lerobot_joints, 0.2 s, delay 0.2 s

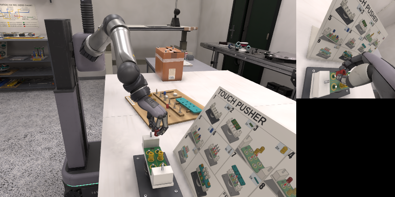R joints 141 47 -67 67 -115 39 109, 297 -702 884, 0 1 -100, 74 -67 0, 9, tips 13 29 104, 20 50 105, 5 51 105, -9 36 47. Torso joints 685. Base. Camera 168 -1213 1220, 18 90 -39, 98 -19 2
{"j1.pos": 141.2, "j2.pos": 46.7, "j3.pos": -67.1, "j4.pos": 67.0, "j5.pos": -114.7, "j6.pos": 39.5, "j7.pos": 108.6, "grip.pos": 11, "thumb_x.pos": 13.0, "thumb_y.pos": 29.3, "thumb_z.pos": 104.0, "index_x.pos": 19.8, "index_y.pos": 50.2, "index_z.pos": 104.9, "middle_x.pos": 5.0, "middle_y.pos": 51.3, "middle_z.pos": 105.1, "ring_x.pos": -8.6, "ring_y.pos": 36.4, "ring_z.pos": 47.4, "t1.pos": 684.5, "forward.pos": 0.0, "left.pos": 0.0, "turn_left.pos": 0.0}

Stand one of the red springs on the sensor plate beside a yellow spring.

{"j1.pos": 139.6, "j2.pos": 54.0, "j3.pos": -66.7, "j4.pos": 61.4, "j5.pos": -113.8, "j6.pos": 39.5, "j7.pos": 106.0, "grip.pos": 0, "thumb_x.pos": 13.8, "thumb_y.pos": 35.7, "thumb_z.pos": 102.1, "index_x.pos": 19.7, "index_y.pos": 48.0, "index_z.pos": 104.2, "middle_x.pos": 4.9, "middle_y.pos": 47.5, "middle_z.pos": 103.8, "ring_x.pos": -8.5, "ring_y.pos": 36.0, "ring_z.pos": 47.4, "t1.pos": 685.0, "forward.pos": 0.0, "left.pos": 0.0, "turn_left.pos": 0.0}
